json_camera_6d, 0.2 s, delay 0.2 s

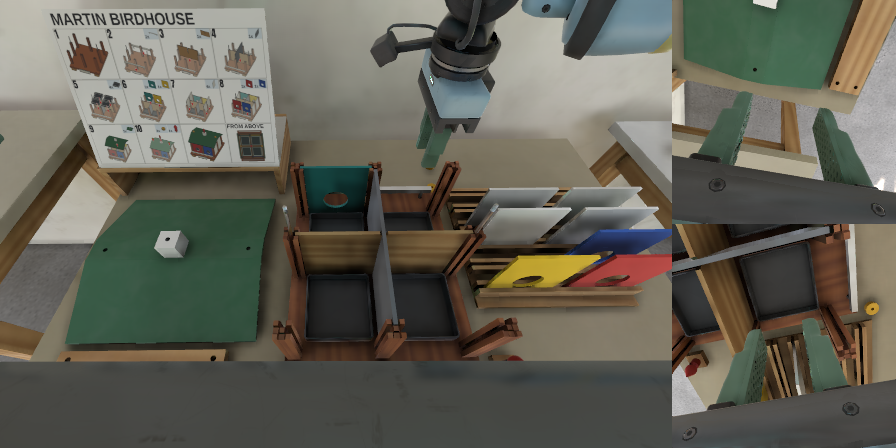R 136 -111 422, -1 56 83, -2 -83 56, 30. L -410 -81 314, -1 57 82, 2 82 -57, 50. Base. Head 0 56. Camera 1316, 0 -57 -82
{"right": {"position": [0.136, -0.111, 0.422], "rotation": [-1.000, 0.013, -0.019, -0.021, -0.829, 0.559], "gripper": 0.030}, "left": {"position": [-0.410, -0.081, 0.314], "rotation": [1.000, -0.012, 0.015, 0.019, 0.820, -0.572], "gripper": 0.050}, "base": [0.000, 0.000, 0.000], "head": [-0.002, 0.970]}

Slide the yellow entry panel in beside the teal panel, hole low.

{"right": {"position": [0.225, -0.077, 0.399], "rotation": [-1.000, 0.017, -0.013, -0.021, -0.828, 0.560], "gripper": 0.030}, "left": {"position": [-0.410, -0.082, 0.314], "rotation": [1.000, -0.012, 0.016, 0.019, 0.820, -0.571], "gripper": 0.050}, "base": [0.000, 0.000, 0.000], "head": [-0.002, 0.970]}
